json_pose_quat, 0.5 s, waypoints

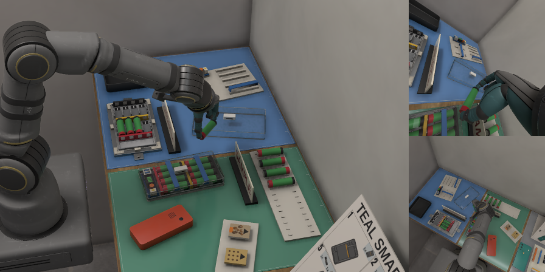R 468 109 110, 0 0 -100, 66 75 0, 39, tips 13 4 105, 13 75 106, 6 37 55. Base. Camera 223 -973 1043, 16 74 -66, 98 -21 1
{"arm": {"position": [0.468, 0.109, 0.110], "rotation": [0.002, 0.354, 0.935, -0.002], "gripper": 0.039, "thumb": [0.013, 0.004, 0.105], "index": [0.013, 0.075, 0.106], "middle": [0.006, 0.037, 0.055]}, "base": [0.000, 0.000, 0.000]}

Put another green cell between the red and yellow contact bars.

{"arm": {"position": [0.377, 0.207, 0.112], "rotation": [-0.002, 0.097, 0.995, -0.002], "gripper": 0.025, "thumb": [0.013, 0.010, 0.105], "index": [0.013, 0.069, 0.106], "middle": [0.006, 0.037, 0.054]}}
